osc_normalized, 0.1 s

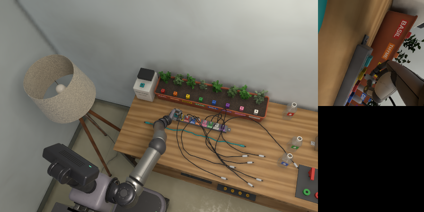R 671 -217 850, 33 -82 -46, 93 35 4, 1, tips 13 30 89, 15 49 91, 6 38 52, -8 37 47. Base. Camera 11 -541 2460, 37 28 -89, 34 -93 -15

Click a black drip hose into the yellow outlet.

[0.000, 0.000, 0.000, 0.000, 0.000, 0.000, 1.00, 0.000, 0.000, 0.000, 0.000, 0.000, 0.000, 0.000, 0.000, 0.000, 0.000, 0.000, 0.000, 0.000, 0.000, 0.000]
